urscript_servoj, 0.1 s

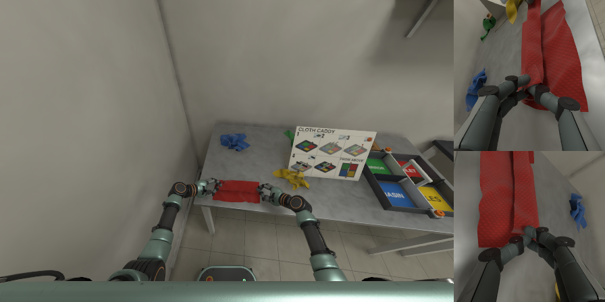R joints -7 10 87 57 -45 -32, 512 -180 858, 62 51 -60, 73 -8 68, 0, tips 0 -6 146, 12 0 146, -12 3 147. L joints 6 -3 72 56 -57 -48, 534 47 858, 42 -73 -54, -72 9 -68, 0, tips 0 5 146, 12 -6 147, -12 -7 148. Torso joints 851. Base. Head 0 49. Camera 131 -1 1610, 66 0 -75, 0 -100 0
servoj([-0.1233, 0.1671, 1.5178, 0.9876, -0.7832, -0.5604]) # right
rq_move(255) # right
set_thumb([0.000, -0.006, 0.146]) # right
set_index([0.012, 0.000, 0.146]) # right
set_middle([-0.012, 0.003, 0.147]) # right
servoj([0.1011, -0.0451, 1.2492, 0.9810, -0.9988, -0.8453]) # left
rq_move(255) # left
set_thumb([0.000, 0.005, 0.146]) # left
set_index([0.012, -0.006, 0.147]) # left
set_middle([-0.012, -0.007, 0.148]) # left
set_torso([0.851])
set_base([0.000, 0.000, 0.0000])
set_head([0.0002, 0.8487])

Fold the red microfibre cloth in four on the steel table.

servoj([-0.1827, 0.1585, 1.4915, 1.1143, -0.6813, -0.7510]) # right
set_thumb([0.000, 0.006, 0.140]) # right
set_index([0.012, -0.007, 0.143]) # right
set_middle([-0.012, -0.006, 0.143]) # right
servoj([0.0321, -0.0409, 1.2462, 1.0835, -0.9225, -1.0027]) # left
set_thumb([0.000, -0.017, 0.133]) # left
set_index([0.012, 0.010, 0.138]) # left
set_middle([-0.012, 0.011, 0.138]) # left
set_base([0.000, 0.000, 0.0004])
